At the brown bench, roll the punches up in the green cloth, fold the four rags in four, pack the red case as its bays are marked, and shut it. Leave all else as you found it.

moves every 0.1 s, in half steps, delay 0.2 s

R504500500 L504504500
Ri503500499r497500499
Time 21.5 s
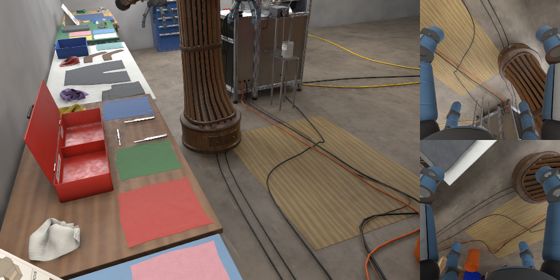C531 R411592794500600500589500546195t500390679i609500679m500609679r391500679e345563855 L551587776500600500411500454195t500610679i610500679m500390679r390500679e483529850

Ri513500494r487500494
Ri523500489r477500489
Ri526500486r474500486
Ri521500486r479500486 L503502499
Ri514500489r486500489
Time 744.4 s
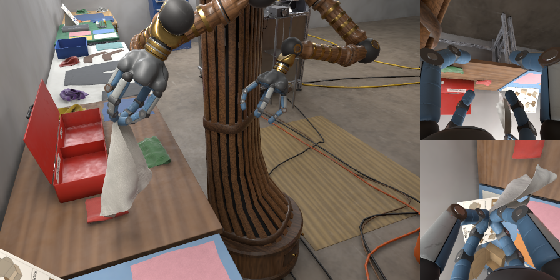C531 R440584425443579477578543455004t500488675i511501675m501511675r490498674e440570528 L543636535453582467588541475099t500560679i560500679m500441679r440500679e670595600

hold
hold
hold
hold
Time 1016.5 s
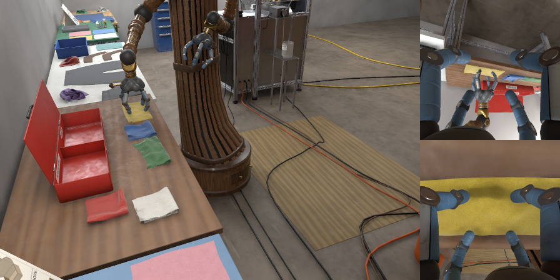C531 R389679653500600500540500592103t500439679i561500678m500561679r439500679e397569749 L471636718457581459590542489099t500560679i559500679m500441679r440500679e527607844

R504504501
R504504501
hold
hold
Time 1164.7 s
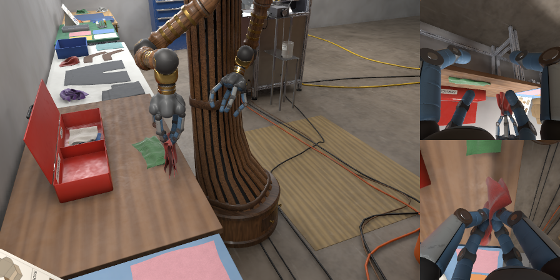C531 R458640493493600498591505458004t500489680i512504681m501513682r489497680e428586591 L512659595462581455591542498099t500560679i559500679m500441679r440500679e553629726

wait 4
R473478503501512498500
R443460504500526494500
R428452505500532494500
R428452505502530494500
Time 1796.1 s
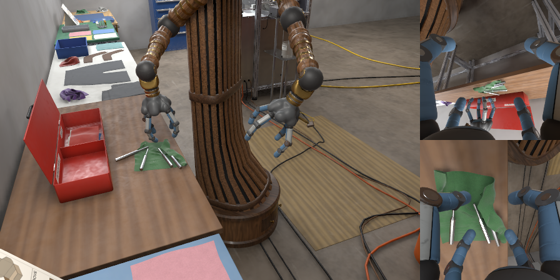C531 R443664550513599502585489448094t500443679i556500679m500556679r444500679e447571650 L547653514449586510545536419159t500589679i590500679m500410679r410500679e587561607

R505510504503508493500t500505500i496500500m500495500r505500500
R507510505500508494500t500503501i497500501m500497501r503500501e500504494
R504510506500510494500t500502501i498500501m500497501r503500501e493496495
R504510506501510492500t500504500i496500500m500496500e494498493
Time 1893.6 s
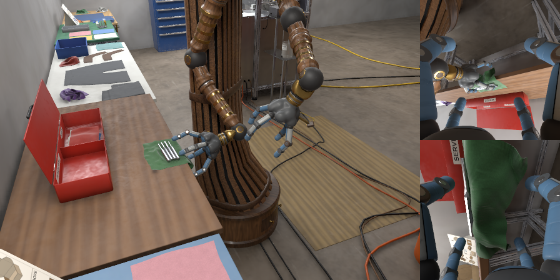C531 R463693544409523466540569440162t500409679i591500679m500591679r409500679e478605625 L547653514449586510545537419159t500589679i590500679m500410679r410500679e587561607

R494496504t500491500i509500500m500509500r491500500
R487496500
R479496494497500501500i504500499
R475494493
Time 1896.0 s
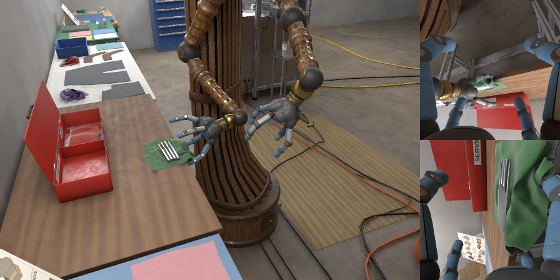C531 R462672544408521466538569439185t500397679i602500679m500602679r398500679e470598632 L547653514449586510545537419159t500589679i590500679m500410679r410500679e587561607

hold
hold
R500516504t500502500i498500501m500498500r502500500
R500532504t500504500i495500501m500496501r504500501
R500540504t500502500i497500500m500499500r501500500
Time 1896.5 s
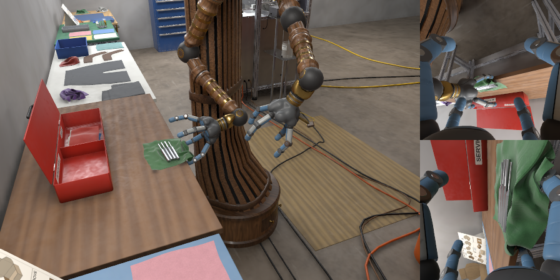C531 R462672544408521466538569439185t500397679i602500679m500602679r398500679e470598632 L548653514449586510545537419159t500589679i590500679m500410679r410500679e587561607

R500540504i498500500m500499500r502500500
R500540504t500504501i493500502m500492502r508500502
R499536504t500503500i496500500m500497500r503500500
R499526504t500503499m500498499r502500499
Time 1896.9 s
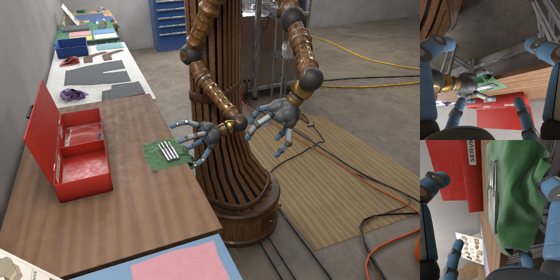C531 R463680545408520466538569439180t500400679i599500679m500600679r400500679e473601629 L548653514449586510545536419159t500589679i590500679m500410679r410500679e587561607

R498516506t500502499i499500498m500500498r500500498
R497510507t500503499i498500499m500498499r502500499
R496508505t500503500i496500500m500496500r504500500
R496508505t500504500i496500500m500495500r505500500
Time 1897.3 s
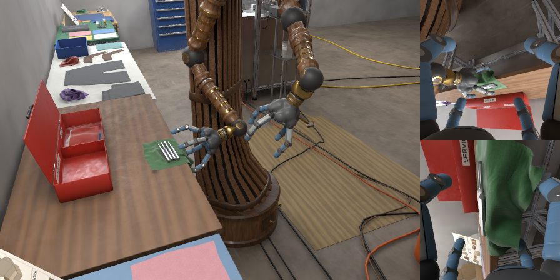C531 R462687545408520466538569439172t500404679i594500679m500596679r405500679e476603627 L548653514449586510545537419159t500589679i590500679m500410679r410500679e587561607

R496510505i495500500m500495500r505500500
R496510505t500503500i496500500m500495500r505500500
R496510505t500503500i495500500m500495500r505500500
R498510506t500503500i496500500m500495500r505500500
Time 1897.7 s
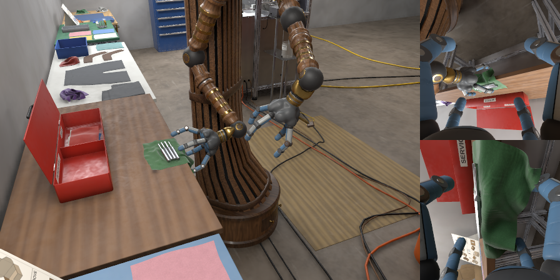C531 R462689546408520466538569439162t500409679i589500679m500591679r410500679e476603627 L548653514449586510545537419159t500589679i590500679m500410679r410500679e587561607

R498508506t500503500m500496500
R497504503t500503500
Rt500504500
Ri493500500m500494500r507500500
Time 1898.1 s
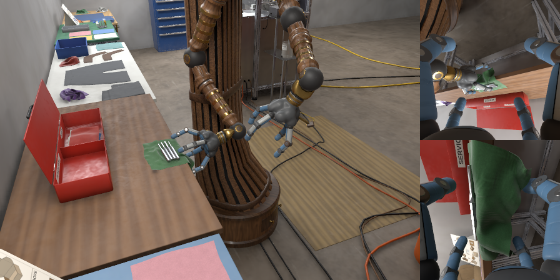C531 R461691546408521466538569439153t500412679i585500679m500585679r415500679e477604626 L548653514449586510545537419159t500589679i590500679m500410679r410500679e587561607

Rt500501500i499500500m500499500r501500500
Rt500503500i496500500m500496500r504500500
Rt500501500i503500500m500502500r497500500
hold
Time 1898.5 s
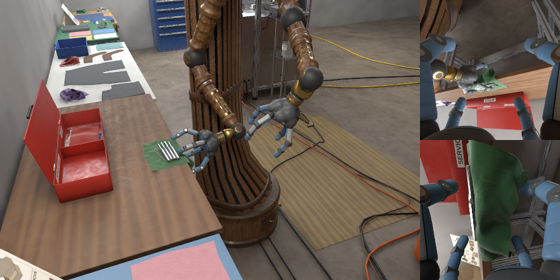C531 R461691546408521466538569439144t500417679i581500679m500581679r419500679e477604626 L548653514449586510545537419159t500589679i590500679m500410679r410500679e587561607

Rt500499500
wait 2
R497490503
R495480502
R493476502
R496476500
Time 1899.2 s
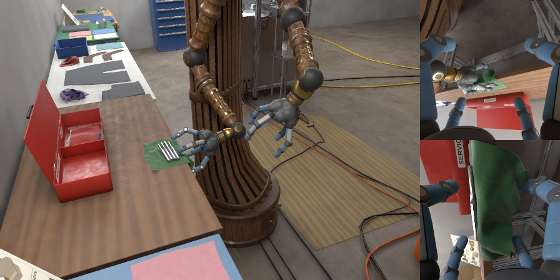C531 R460690546408521466538569439147t500417679i583500679m500583679r417500679e477603627 L548653514449586510545537419159t500589679i590500679m500410679r410500679e587561607

R497478501
R501482503
R503482503
R503482503
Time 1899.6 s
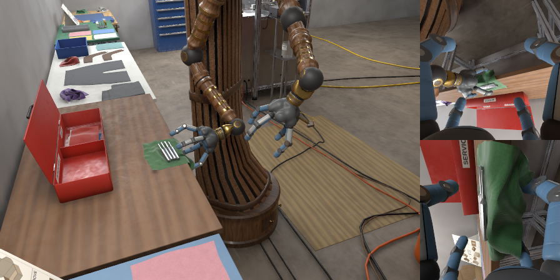C531 R460685546408521466538569439147t500417679i583500679m500583679r417500679e474601629 L547653514449586510545537419159t500589679i590500679m500410679r410500679e587561607

R504484506
R508486507
R511486506
R509484505e490498492
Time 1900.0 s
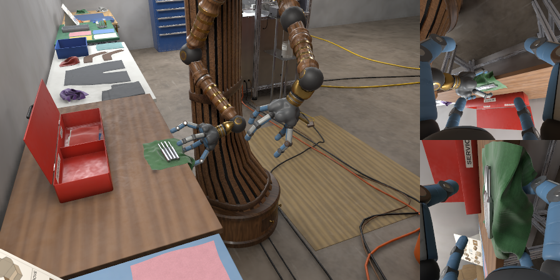C531 R461682547408521466538569439147t500417679i584500679m500583679r417500679e473600630 L548653514449586510545537419159t500589679i590500679m500410679r410500679e587561607

R505484504e486496491
R501484503
R499482502
R499482502
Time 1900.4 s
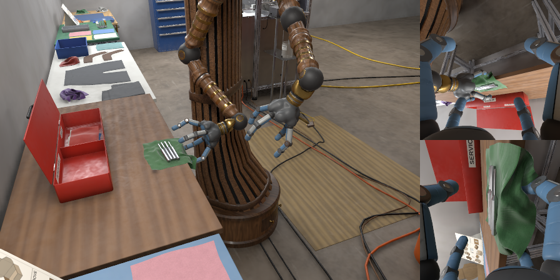C531 R463679547408521466538569439147t500417679i584500679m500583679r417500679e471600630 L548653514449586510545537419159t500589679i590500679m500410679r410500679e587561607

R500482504
R500482504
hold
hold
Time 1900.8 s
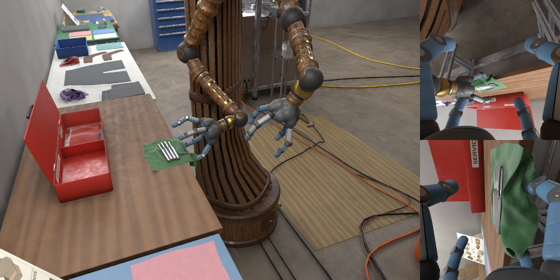C531 R463675547408521466538569439147t500417679i584500679m500583679r417500679e469598631 L548653514449586510545537419159t500589679i590500679m500410679r410500679e587561607

R500498500
hold
hold
hold
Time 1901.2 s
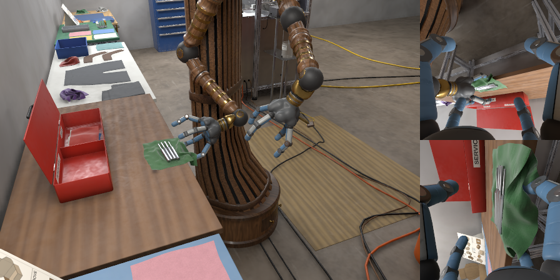C531 R463674547408521466538569439147t500417679i584500679m500583679r417500679e469598631 L547653514449586510545537419159t500589679i590500679m500410679r410500679e587561607

R499518504t500499500i501500500m500502500r499500500
R499536504t500498500i502500500r498500500
R500544504m500502500r498500500
R501544503499500502500t500498500i502500500m500502500r498500500
R501542503t500498500i502500500m500502500r498500500
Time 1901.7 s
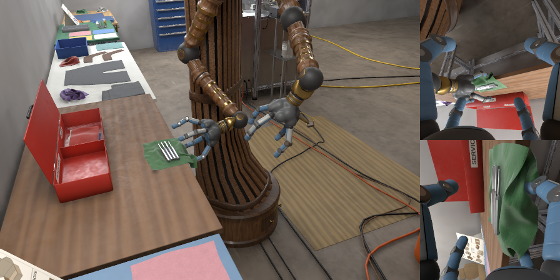C531 R463678547408520466538569439149t500416679i584500679m500584679r416500679e470599630 L547653514449586510545536419159t500589679i590500679m500410679r410500679e587561607

R499542504m500502500r498500500
R499542504t500498500i502500500m500502500r498500500
R499540504t500499500
R492524499500500500500
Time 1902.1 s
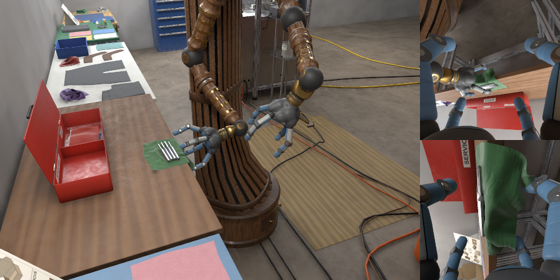C531 R463688548408519466537570438153t500413679i586500679m500586679r414500679e475603626 L548653514449586510545536419159t500589679i590500679m500410679r410500679e587561607

R482506496
R477498493
R476498495
R478500496
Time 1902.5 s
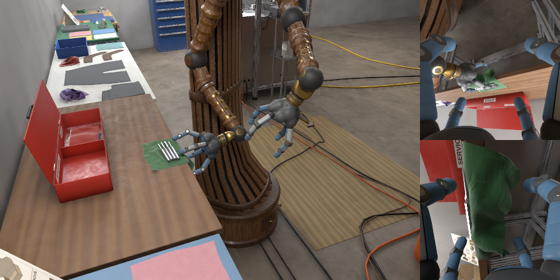C531 R462694547408518466537570438155t500413679i587500679m500587679r413500679e478605624 L548653514449586510545537419159t500589679i590500679m500410679r410500679e587561607

R481496495
R486486497
R494476500501500498500
R497472503
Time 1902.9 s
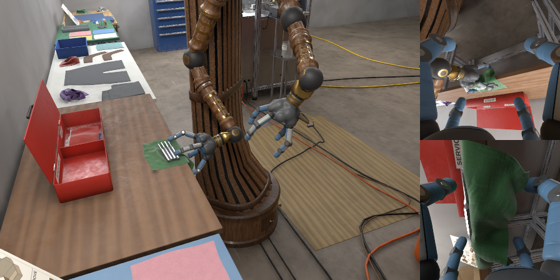C531 R457693545408519466537570438155t500413679i587500679m500587679r413500679e476604624 L547653514449586510545537419159t500589679i590500679m500410679r410500679e587561607

R499472504
R499472504499500497500
R499472502
R503478503500500500500
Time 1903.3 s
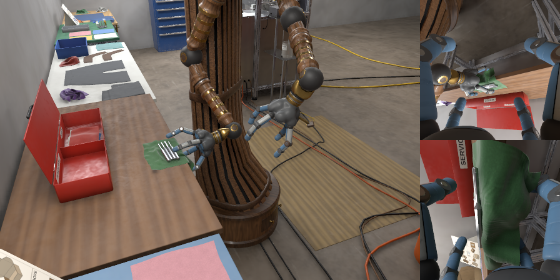C531 R456688545408520466538570439155t500413679i587500679m500587679r413500679e473602627 L547653514449586510545537419159t500589679i590500679m500410679r410500679e587561607

R509486505
R512490507
R512488507
R512490507
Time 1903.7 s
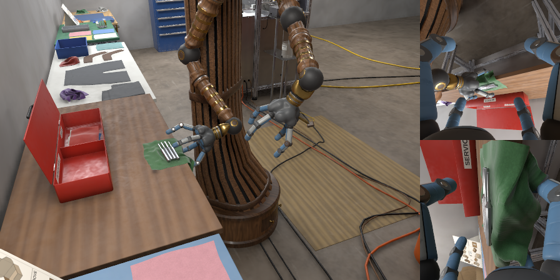C531 R457684545408521466538569439155t500413679i587500679m500587679r413500679e470600629 L547653514449586510545537419159t500589679i590500679m500410679r410500679e587561607

R514492507
R514492507
R514490507
R511486506
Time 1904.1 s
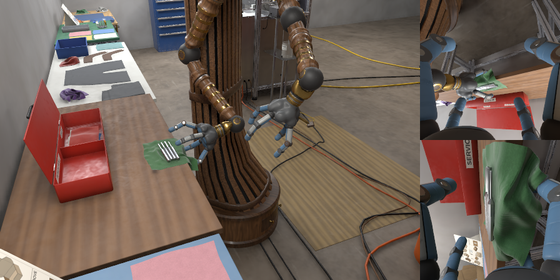C531 R460682547408521466538569439155t500413679i587500679m500587679r413500679e471600629 L548653514449586510545537419159t500589679i590500679m500410679r410500679e587561607

R503482503
R499480502
R499478502
R500478504
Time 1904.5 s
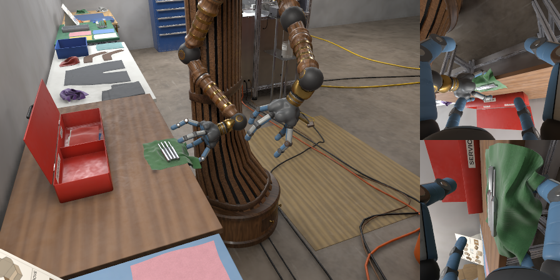C531 R462679547408521466538569439155t500413679i587500679m500587679r413500679e470599630 L548653514449586510545537419159t500589679i590500679m500410679r410500679e587561607

R500480504
R499486502
R499494502
hold
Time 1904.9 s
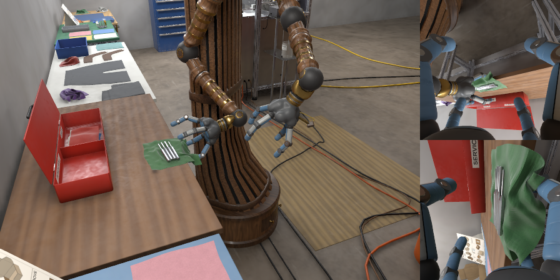C531 R462675547408521466538569439155t500413679i587500679m500587679r413500679e468598631 L547653514449586510545537419159t500589679i590500679m500410679r410500679e587561607

hold
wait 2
R499498502
R501490503
R503480503
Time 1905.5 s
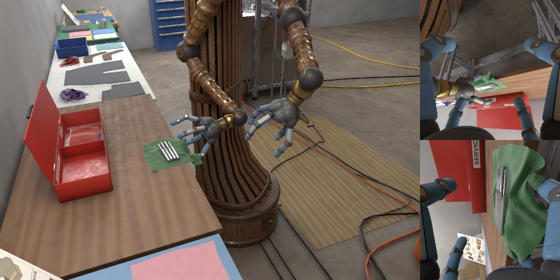C531 R462674547408521466538569439155t500413679i587500679m500587679r413500679e468598631 L548653514449586510545537419159t500589679i590500679m500410679r410500679e587561607

R503476503
R500476504
R497474503
R496474500501500498500
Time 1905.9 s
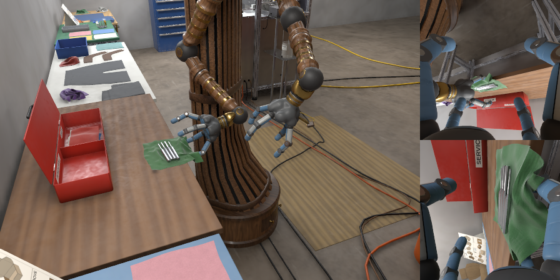C531 R463672547408521466538569439155t500413679i587500679m500587679r413500679e467597632 L548653514449586510545537419159t500589679i590500679m500410679r410500679e587561607

R494474500e493492512
R494474500e499492519
R489474500501500498500e496490516
R485476499
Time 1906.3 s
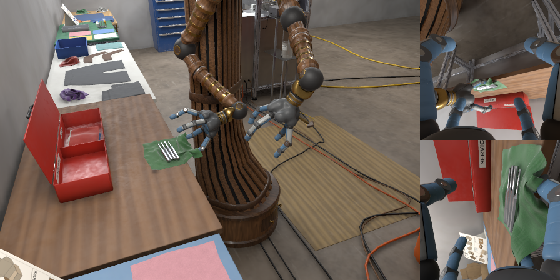C531 R462666547409522466539569439155t500413679i587500679m500587679r413500679e465595634 L547653514449586510545537419159t500589679i590500679m500410679r410500679e587561607

R482478496
R482478496499500497500
R479482494
R474486495501500496500
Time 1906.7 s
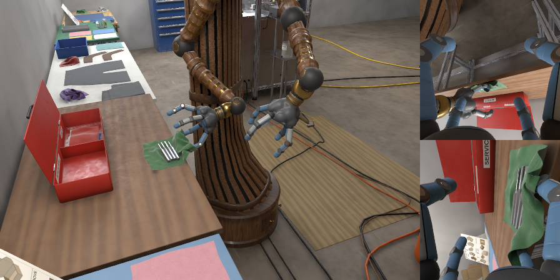C531 R459661546409524467540569440155t500413679i587500679m500587679r413500679e463592637 L548653514449586510545537419159t500589679i590500679m500410679r410500679e587561607

R472486494501500496500
R472488494501500496500
R484492496
hold
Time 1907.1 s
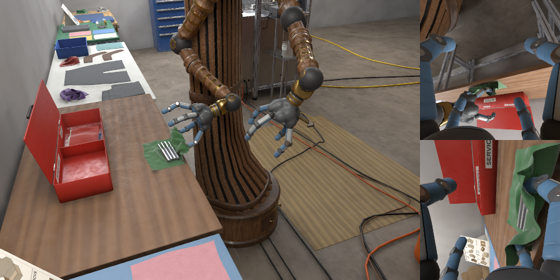C531 R454657544409526467542568440155t500413679i587500679m500587679r413500679e460589639 L547653514449586510545537419159t500589679i590500679m500410679r410500679e587561607

R499498502
hold
hold
hold
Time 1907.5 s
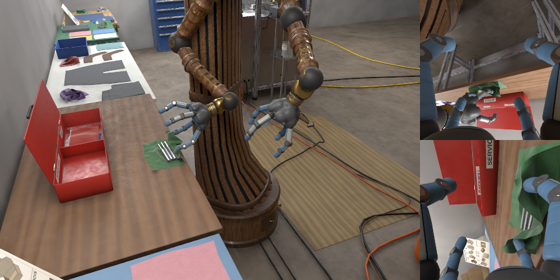C531 R452656544410528467542568440155t500413679i587500679m500587679r413500679e459588639 L547653514449586510545537419159t500589679i590500679m500410679r410500679e587561607

hold
hold
hold
hold
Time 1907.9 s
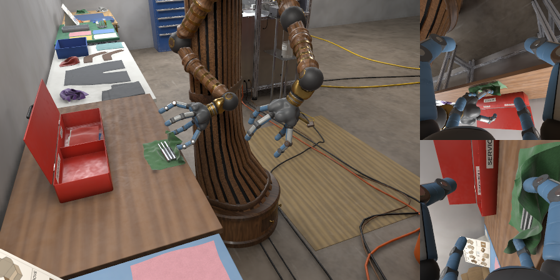C531 R452656544410527467542568440155t500413679i587500679m500587679r413500679e459588639 L548653514449586510545537419159t500589679i590500679m500410679r410500679e587561607

R488500498501500496500t500498500i502500500m500502500r498500500
R475502493503500493500
R469502493502500490500t500495500i505500500m500505500r495500500
R469502493502500490500t500498500i502500500m500502500r498500500
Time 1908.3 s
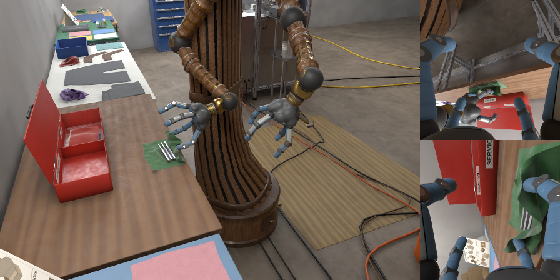C531 R451657543410529467543568441156t500412679i588500679m500588679r412500679e459588640 L548653514449586510545537419159t500589679i590500679m500410679r410500679e587561607

R469502493504500491500t500495500i506500500m500506500r494500500
R469504493504500491500t500499500i502500500m500502500r498500500
R469506491504498489500t500494500i506500500m500506500r494500500
R469506491504498489500t500498500i501500500m500501500r498500500
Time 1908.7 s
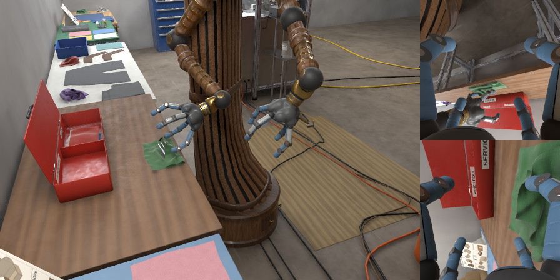C531 R445658541412535468548566442164t500408679i592500679m500592679r408500679e456585641 L547653514449586510545537419159t500589679i590500679m500410679r410500679e587561607

R471506491502500488500t500494500i506500500m500506500r494500500
R472506494502500488500t500499500i502500500m500502500r498500500
R472504494504500489500t500495500i506500500m500506500r495500500
R474504495504500491500
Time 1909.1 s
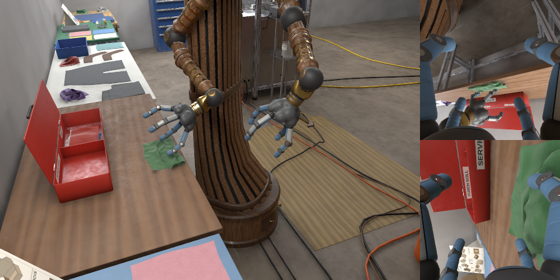C531 R438660538415544469553564444174t500403679i596500679m500596679r404500679e453583642 L547653514449586510545537419159t500589679i590500679m500410679r410500679e587561607

R486502497502500494500i503500500
R496500500
hold
hold
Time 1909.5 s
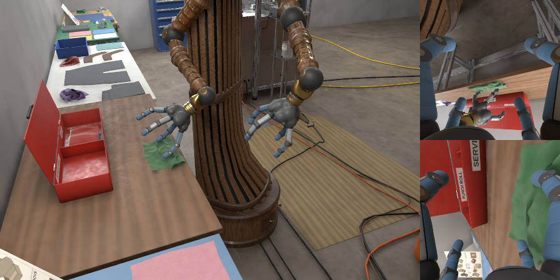C531 R434661537418550470557561446184t500398679i602500679m500602679r399500679e451581643 L547653514449586510545537419159t500589679i590500679m500410679r410500679e587561607

R495490502502500494500t500502500i498500500m500498500r501500500
R489484500504500489500t500503500r502500500
R487480500503500486500t500504501i498500501
R490482498504500484500t500507501i493500502m500493502r507500502
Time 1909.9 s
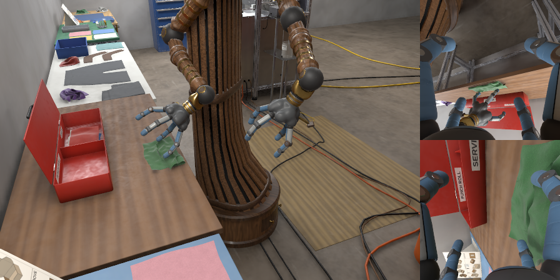C531 R433660537420552471559561447182t500399679i601500679m500601679r399500679e451580643 L548653514449586510545537419159t500589679i590500679m500410679r410500679e587561607

R503486499508500479500t500503500i496500500m500496500r504500500
R511492498510500474500t500504499i495500499m500494499
R516496497511500470500t500500499i499500499m500499499r501500499e503498510
R516498497511500470500t500503500i496500499m500496499r504500499e518510515
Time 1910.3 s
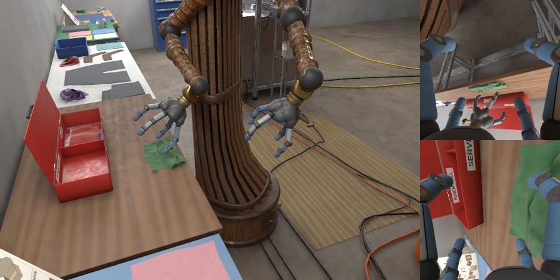C531 R433658536428564474567554449171t500405679i595500680m500596680r405500680e448576645 L547653514449586510545537419159t500589679i590500679m500410679r410500679e587561607

R516498497509500469500t500507500m500496500r508500500e512506507
R515498499509500469500t500505500i494500500m500494500r505500500e499500497
R515498499511500470500t500508500i495500500m500495500r504500500e502506494
R516498497511500470500t500507500i493500500m500493500r506500500e502510490
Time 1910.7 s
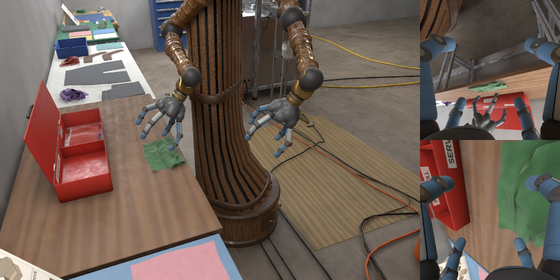C531 R437658535445581480578542453161t500411679i591500679m500591679r410500679e450576647 L548653514449586510545537419159t500589679i590500679m500410679r410500679e587561607

R516498497511500470500t500507500i490500500m500490500r510500500e493504485
R515498499511500470500t500506500i494500500m500494500r511500500
R515498499509500469500t500506500i495500500m500495500r504500500
R513498499509500471500t500506500i495500500m500495500r505500500
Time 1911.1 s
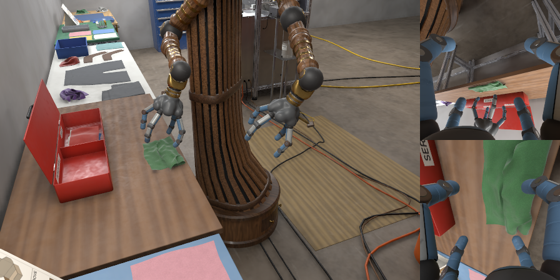C531 R441658535464593487586527456143t500419679i582500679m500582679r418500679e449577646 L547653514449586510545537419159t500589679i590500679m500410679r410500679e587561607

R509498499507500481500i495500500
Rt500499500i496500500m500496500
Rt500499500
Rt500503500i496500500m500496500r503500500
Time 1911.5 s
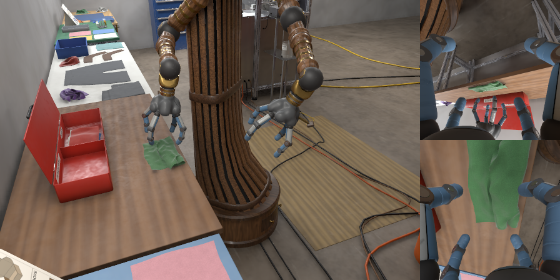C531 R445658534481598493589515457132t500425679i577500679m500577679r424500679e447576642 L547653514449586510545536419159t500589679i590500679m500410679r410500679e587561607

R499500504500502500500t500501500i499500500m500499500r501500500
R499502504501514496500
R497506503502526494500t500499500
R497508501505532493500
R499508502505534491500
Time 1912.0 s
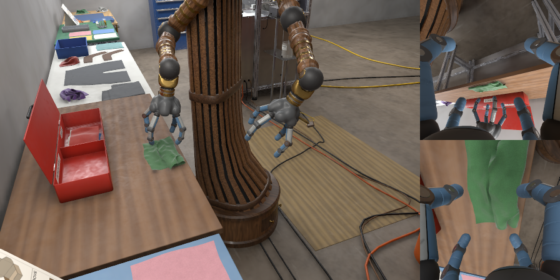C531 R445659534481598494587514454129t500425679i574500679m500574679r426500679e448578642 L548653515449586510545537419159t500589679i590500679m500410679r410500679e587561607

R497508503505534493500
R497508503505534493500
R499508504505534493500
R497508503505534491500
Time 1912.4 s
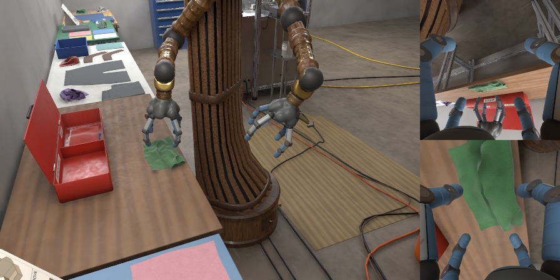C531 R444661535487599502574511433130t500425679i574500679m500574679r426500679e453584638 L547653514449586510545536419159t500589679i590500679m500410679r410500679e587561607

R497508503505534491500
R497508503507532494500
R497508503507532494500
R499508504505534493500
